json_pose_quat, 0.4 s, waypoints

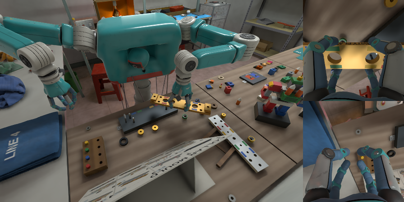R 309 -376 184, 0 0 -100, 78 63 0, 24, tips 0 -18 123, 19 0 123, 0 19 123, -19 0 123. L 382 100 115, -1 0 -100, 17 -99 0, 77, tips 0 45 123, 45 0 123, 0 -45 123, -45 0 123. Base. Camera 803 -151 576, -71 19 -68, 29 96 -3
{"right": {"position": [0.309, -0.376, 0.184], "rotation": [0.003, -0.433, -0.902, 0.000], "gripper": 0.024, "thumb": [0.000, -0.018, 0.123], "index": [0.019, 0.000, 0.123], "middle": [0.000, 0.019, 0.123], "ring": [-0.019, 0.000, 0.123]}, "left": {"position": [0.382, 0.100, 0.115], "rotation": [0.002, -0.996, -0.084, 0.003], "gripper": 0.077, "thumb": [0.000, 0.045, 0.123], "index": [0.045, 0.000, 0.123], "middle": [0.000, -0.045, 0.123], "ring": [-0.045, 0.000, 0.123]}, "base": [0.000, 0.000, 0.000]}

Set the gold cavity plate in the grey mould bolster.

{"right": {"position": [0.308, -0.376, 0.184], "rotation": [0.003, -0.432, -0.902, 0.004], "gripper": 0.025, "middle": [0.000, 0.018, 0.123]}, "left": {"position": [0.374, 0.082, 0.119], "rotation": [-0.002, -0.998, 0.066, 0.005], "gripper": 0.061, "thumb": [0.000, 0.035, 0.122], "index": [0.029, 0.003, 0.121], "middle": [0.001, -0.029, 0.121], "ring": [-0.029, 0.003, 0.121]}}
